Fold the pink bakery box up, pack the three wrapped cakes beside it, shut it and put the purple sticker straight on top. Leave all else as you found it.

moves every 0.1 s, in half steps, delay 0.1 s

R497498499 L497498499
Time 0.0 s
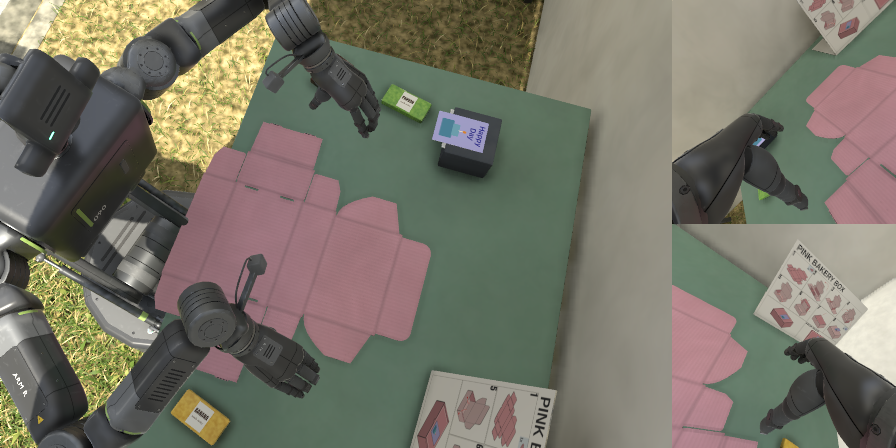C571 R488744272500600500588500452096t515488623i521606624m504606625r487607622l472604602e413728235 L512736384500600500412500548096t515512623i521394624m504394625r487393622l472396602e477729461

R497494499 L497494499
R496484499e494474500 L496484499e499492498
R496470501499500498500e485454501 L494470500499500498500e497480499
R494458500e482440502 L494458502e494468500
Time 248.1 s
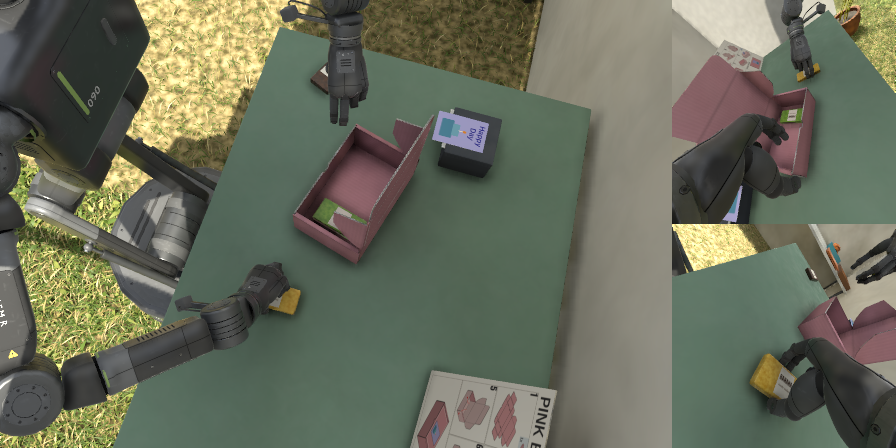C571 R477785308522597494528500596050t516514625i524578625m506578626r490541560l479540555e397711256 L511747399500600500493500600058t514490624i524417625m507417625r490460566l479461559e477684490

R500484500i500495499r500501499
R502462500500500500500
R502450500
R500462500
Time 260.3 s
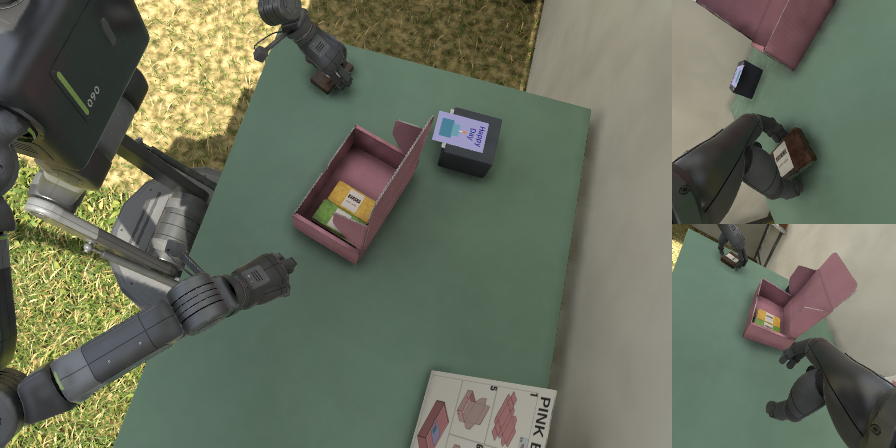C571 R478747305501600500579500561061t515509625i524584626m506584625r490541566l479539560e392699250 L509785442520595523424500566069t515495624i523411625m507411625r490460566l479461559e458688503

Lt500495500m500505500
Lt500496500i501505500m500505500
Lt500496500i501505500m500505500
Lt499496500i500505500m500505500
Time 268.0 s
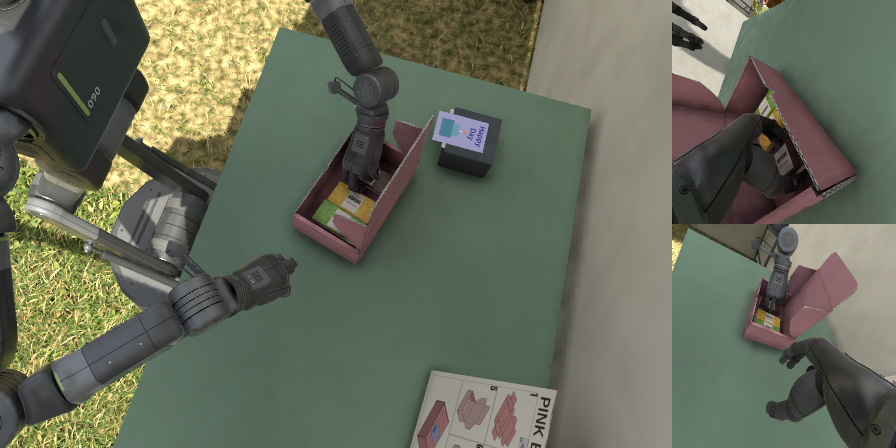C571 R478747305500600500579500561061t515509625i524584626m506584625r490541566l479539560e392699250 L529784376532594492553489584049t515487624i524423625m506423625r490458559l478460553e490706458

L498488500t500505500i500493500m500494500r500500501l500500501
L498472500504500497500t500504500i500492500m500493500r500500503l501501502
L500444502t500502500i500496500r500500504l501502503
L498422502m500499500l501502503
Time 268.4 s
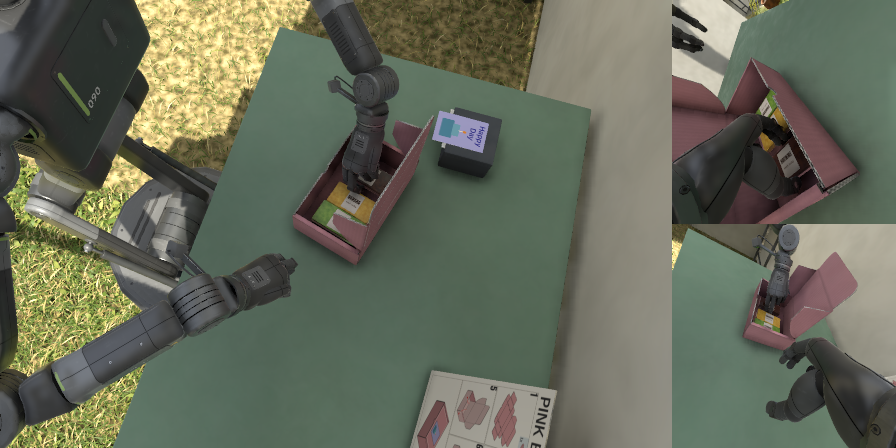C571 R478747305500600500579500561061t515509625i524584626m506584625r490541566l479539560e392700250 L529781376533594493554488583060t515491624i524416625m506417625r490459560l478460554e490704458

L498412502t500499500r500500502e511454521
L498418502r500500502l500500502
L498448502r500500502
hold
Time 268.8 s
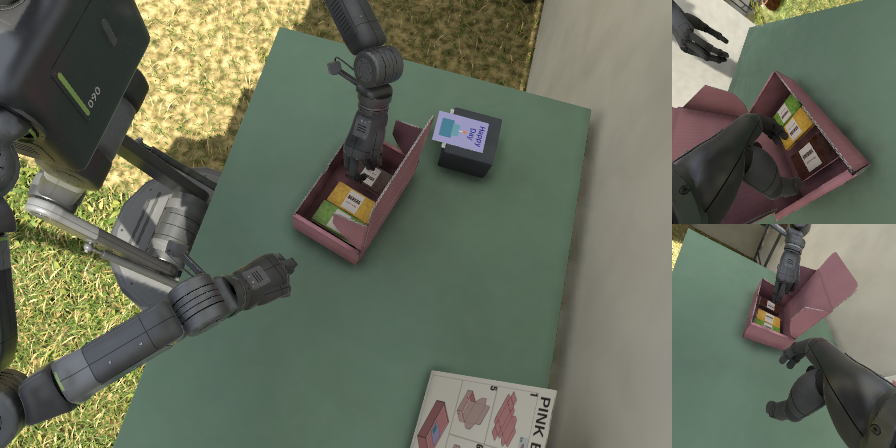C571 R478747305500600500579500561061t515509625i524584626m506584625r490541566l479539560e392699250 L529764376533594493553487584060t515491624i524415625m506416625r490459563l479462558e492695463

L498498500r500501501l500499501
Lr500501501
hold
Lr500500501
R507504523498496498500t500505500i500495500m500495500 L496482503500492502500t500494500i500506500m500505500r500500501
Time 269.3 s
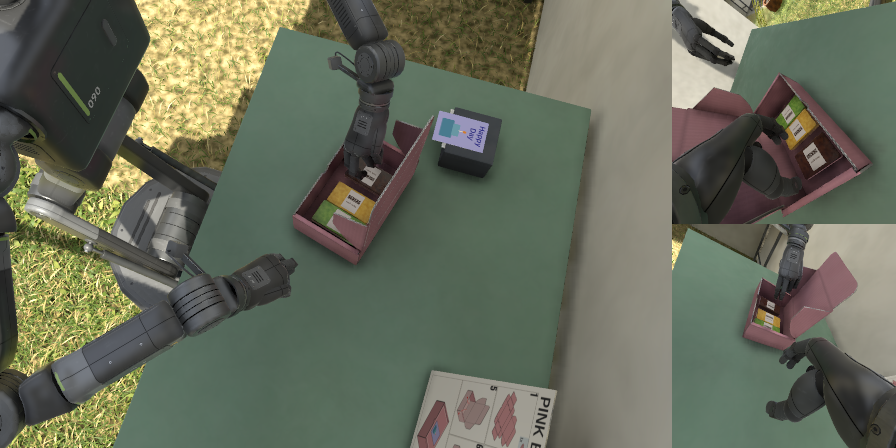C571 R478747305500600500579500561061t515509625i524584626m506584625r490541566l479539560e392699250 L529762376533594494553487584060t515491624i524415625m506416625r490460565l478461559e492694463

R525518563493488493500t500510500i500490500m500489500 L490454503499478506500t500489500i500512500m500511500
R537528592488482490500t500511500i500488500m500488500 L486434504499468508500t500488500i500512500m500512500
R541528601486480488500t500511500i500493500m500493500 L485430506499464508500t500489500i500512500m500512500
R541528601488480488500t500503500i500494500m500495500 L485428506497464508500t500492500i500504500m500504500
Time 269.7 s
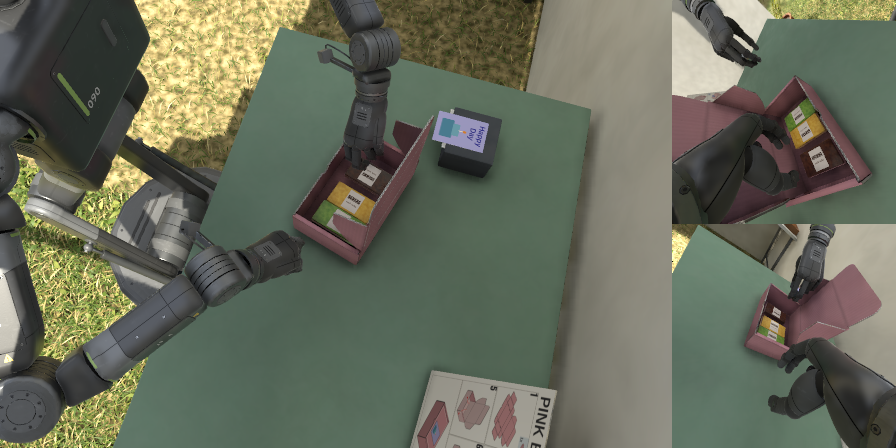C571 R484752318506600495573500569040t515519625i524574626m506573625r490541566l479539560e401707255 L527753377530596499539489592038t515480624i524427625m506427625r490460566l478461559e492691466

R540528597490480487500t500504500e572544554 L485428506497466508500t500498500i500504500m500504500e497462523
R535534590490480487500t500503499i500497499e564538554 L484428504497464508500t500501500i500500501m500500501
R529540577490480485500t500510498i499495499m500496499r500500498l500500498e547534550 L484430502497464508500t500495499i500504500m500504500r500500499
R518534554492486489500t500501500i499500500m500499500r500499500l500500499 L484430504495464507500t500498500i500501500m500501500r500501500
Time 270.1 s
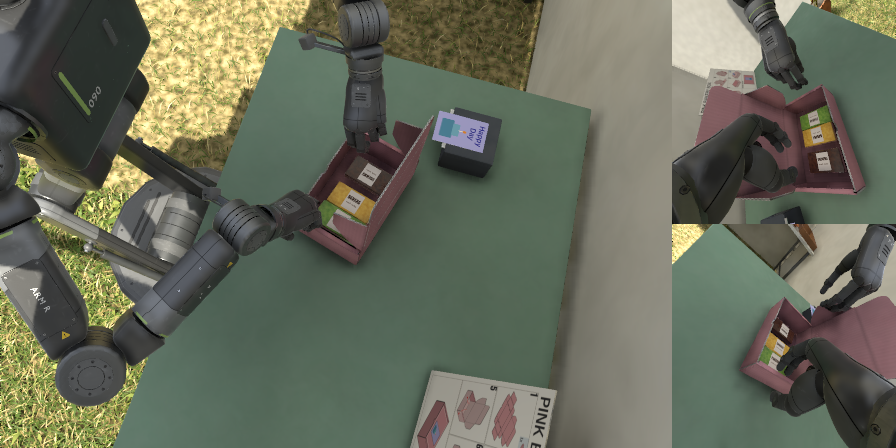C571 R493759338516598488562500579030t515524624i524569625m506570625r490541566l479539560e417717266 L524738378523597504514493599030t515476624i524431626m506431626r490460566l478461559e491683471

R507516523497494494500i500501500l500500501 L484428504495464507500t500495499i500503499m500503499r500500499
Rl500500501 L482428504495464507500t500501500i500499500m500499500r500500501
Rm500501500 L482430503495466507500i500499500m500499500
L486432502495466507500
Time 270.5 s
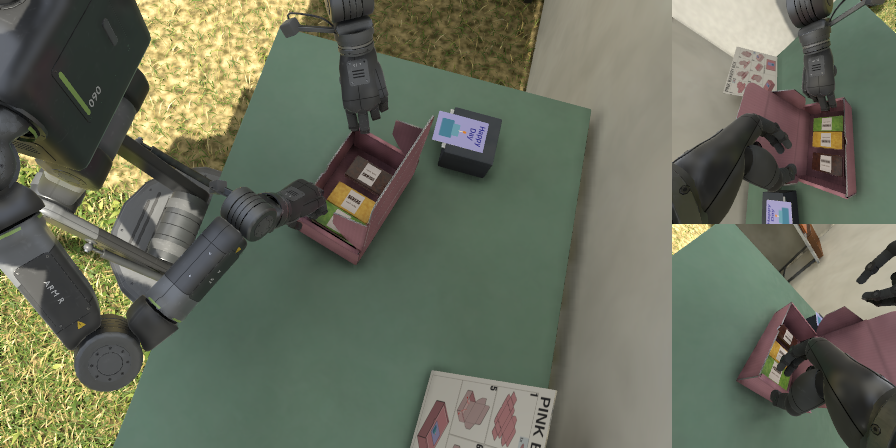C571 R495762343520597486558500582029t515525625i524569625m506569625r490540566l479539560e421720271 L520723379517598505488497599024t515472624i524433625m506433625r490460566l478461559e490677475

L488434500495464507500
L497446490493464507500
L507462475493464505500e515482476
L520478457493466505500e523482460
